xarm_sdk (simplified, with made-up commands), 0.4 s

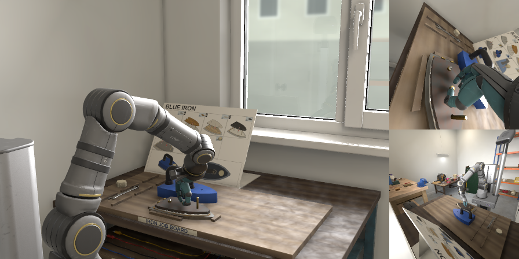R 480 -40 40, -1 0 -100, 68 73 -1, 8, tips 15 24 91, 14 55 92, 5 36 62. Base. Camera -578 -574 498, 89 42 -19, 42 -91 -1
arm.set_servo_cartesian([480.1, -40.0, 40.1, -179.4, -0.3, 136.9])
arm.set_gripper_position(90)
arm.move_thumb(14.5, 24.4, 90.7)
arm.move_index(14.5, 54.8, 91.6)
arm.move_middle(5.4, 36.3, 62.0)
base.move(0.0, 0.0, 0.0)

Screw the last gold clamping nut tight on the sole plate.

arm.set_servo_cartesian([479.0, -39.2, 40.2, -180.3, -0.4, 171.7])
arm.set_gripper_position(87)
arm.move_thumb(14.6, 24.2, 90.2)
arm.move_index(15.1, 55.3, 91.4)
arm.move_middle(5.4, 36.3, 62.2)
base.move(-0.1, -0.1, 0.0)
